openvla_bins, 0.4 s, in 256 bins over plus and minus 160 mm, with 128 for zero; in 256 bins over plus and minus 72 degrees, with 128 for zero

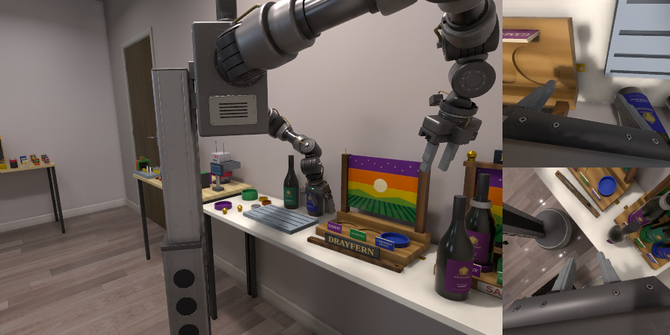R 433 -4 722, -4 86 51, 97 -8 21, 40. L 325 176 1373, 34 88 33, -45 -15 88, 110. Base. Camera 542, -4 -98 -19

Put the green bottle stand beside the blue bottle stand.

128 128 128 128 128 128 94 128 128 128 128 128 128 255 128 128 145
